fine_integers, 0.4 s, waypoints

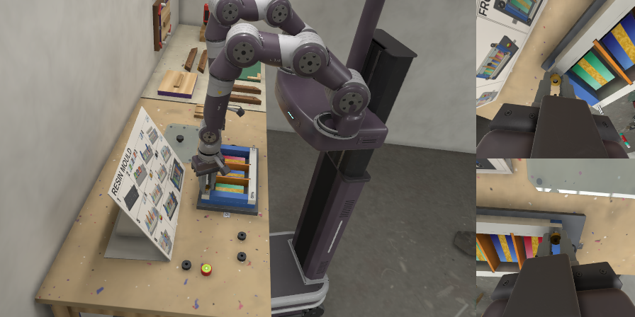R 342 -150 92, 1 0 -100, 0 -100 0, 19. L 411 107 91, 0 0 -100, -97 -26 1, 21. Base. Camera 582 977 922, -23 -75 -62, -97 21 11
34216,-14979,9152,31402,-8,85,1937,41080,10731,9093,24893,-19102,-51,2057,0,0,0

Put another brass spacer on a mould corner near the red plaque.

34295,-15016,8047,31396,-2,-111,1042,41069,10755,7979,24944,-19138,72,0,16,-1,-5
